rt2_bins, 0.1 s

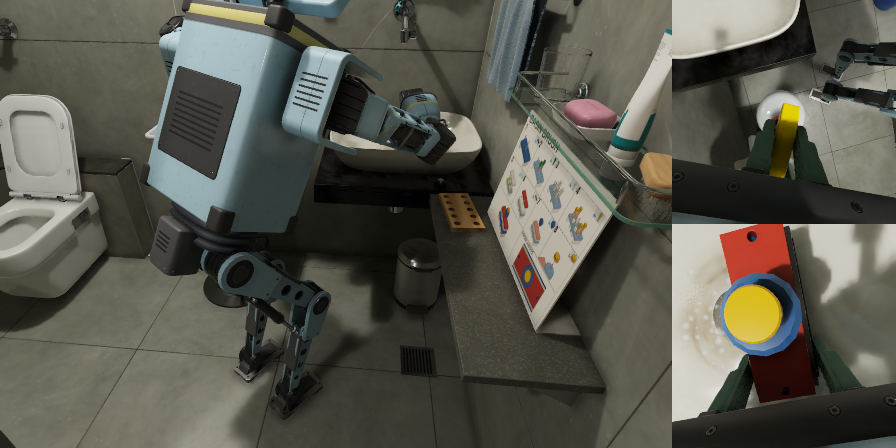R 636 -87 -8, 25 8 -96, 29 -96 0, 64. L 353 285 276, 3 -26 -96, -99 -16 1, 21. Base. Camera -552 -804 603, 61 55 -57, 67 -74 1

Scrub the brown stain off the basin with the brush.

0 117 144 128 128 128 128 130 128 128 128 128 128 128 255 128 128 128
